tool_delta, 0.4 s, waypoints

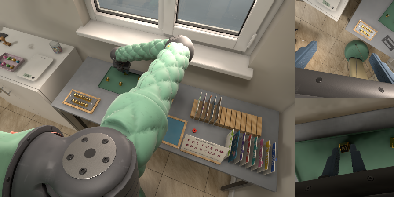R -203 984 826, 7 98 18, 95 -1 -31, 23. L -717 368 684, 0 100 0, 100 0 -7, 110. Base. Camera 1783, -4 85 52, 100 4 0

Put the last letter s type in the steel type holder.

R498500510500500500500 L500500500500500500500
